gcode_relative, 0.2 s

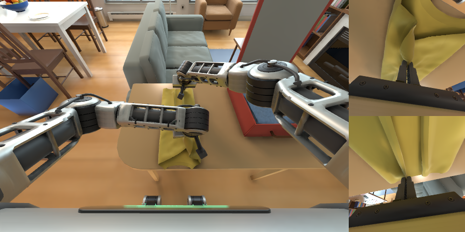R 649 -47 33, 49 0 -87, 0 100 0, 2. L 357 -43 51, 33 6 -94, -15 99 1, 4. Base. Head 0 54. Camera 113 0 514, 58 0 -81, 0 -100 0

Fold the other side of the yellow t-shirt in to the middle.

T1 G91 G1 X0.0 Y1.4 Z-7.4 A0.0 B0.0 C0.0 S1.2
T2 G91 G1 X-0.6 Y2.6 Z-11.0 A0.0 B0.0 C1.0 S1.6
